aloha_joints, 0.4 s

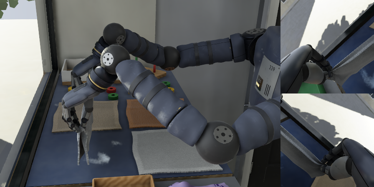R joints 75 13 -49 71 42 -86 31, 696 -66 1100, 0 2 -100, 98 18 0, 1, tips 16 35 125, 22 52 126, 4 51 126, -13 47 121, -28 49 109. L joints 76 22 -50 75 46 -86 30, 695 129 1101, 0 -2 -100, -99 14 0, 0, tips 13 -39 125, 18 -54 126, 4 -53 126, -12 -47 122, -28 -49 109. Torso joints 723. Base. Camera 592 942 1544, -7 -91 -40, -100 7 1
[1.319, 0.384, -0.880, 1.309, 0.811, -1.495, 0.532, 0.00, 0.013, -0.039, 0.125, 0.018, -0.054, 0.126, 0.004, -0.053, 0.126, -0.012, -0.047, 0.122, -0.028, -0.049, 0.109, 1.317, 0.234, -0.856, 1.240, 0.730, -1.509, 0.537, 0.01, 0.016, 0.035, 0.125, 0.022, 0.052, 0.126, 0.004, 0.051, 0.126, -0.013, 0.047, 0.121, -0.028, 0.049, 0.109, 0.723, 0.000, 0.000, 0.000]

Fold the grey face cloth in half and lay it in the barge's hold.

[1.322, 0.385, -0.878, 1.311, 0.812, -1.501, 0.532, 0.00, 0.018, -0.071, 0.109, 0.020, -0.035, 0.118, 0.005, -0.043, 0.121, -0.012, -0.047, 0.122, -0.027, -0.049, 0.109, 1.320, 0.235, -0.854, 1.244, 0.732, -1.514, 0.536, 0.00, 0.018, 0.066, 0.110, 0.019, 0.032, 0.117, 0.005, 0.042, 0.121, -0.012, 0.047, 0.121, -0.028, 0.049, 0.109, 0.723, 0.000, 0.000, 0.000]
